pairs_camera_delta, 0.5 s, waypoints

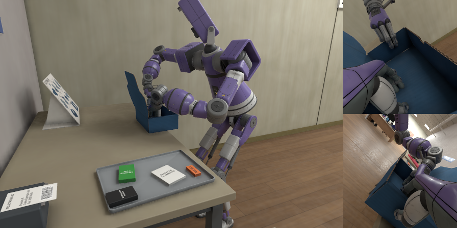R -123 -24 1418, -9 100 -1, 39 3 -92, 4, tips 15 40 121, 23 59 123, 6 59 124, -11 43 56. L -89 57 1262, 1 96 28, 46 25 -85, 29, tips 15 -26 124, 24 -70 125, 6 -70 125, -10 -40 65. Base. Camera 1230, -1 -96 -29

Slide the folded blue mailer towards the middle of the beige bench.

R: position x=-1 y=+10 z=+3 rotation rx=+5.8 ry=-0.8 rz=+2.1 grip=-4 thumb thumb_x=+4 thumb_y=+21 thumb_z=-8 index index_x=-1 index_y=-7 index_z=-2 middle middle_x=-1 middle_y=-15 middle_z=-7 ring ring_x=+0 ring_y=+0 ring_z=+0 | L: position x=+1 y=+8 z=+1 rotation rx=+0.2 ry=+0.0 rz=-0.2 grip=+4 thumb thumb_x=+0 thumb_y=+3 thumb_z=+1 index index_x=+0 index_y=-1 index_z=+0 middle middle_x=+0 middle_y=-2 middle_z=+1 ring ring_x=+0 ring_y=+0 ring_z=+0 | base forward=+0 left=+0 turn_left=+0.0
